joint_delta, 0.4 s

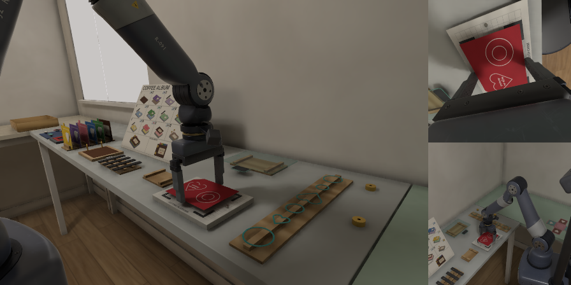R joints 17 41 97 0 42 89, 460 -121 35, 0 0 -100, -96 27 0, 108. Torso joints 478. Base. Camera 18 -438 284, 82 51 -25, 51 -86 -6

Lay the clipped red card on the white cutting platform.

R499495519500467501499 B500500500
